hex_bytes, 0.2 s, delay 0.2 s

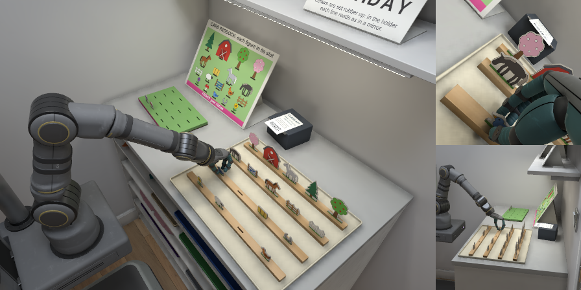R -2 736 676, 7 100 5, 82 -9 57, 12, tips 13 27 105, 17 52 105, 3 52 105. Base. Camera 769, -1 68 73, 100 1 0

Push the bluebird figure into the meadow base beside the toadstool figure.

800800800800800800FFF8018238018007CF8028007D6801800800800
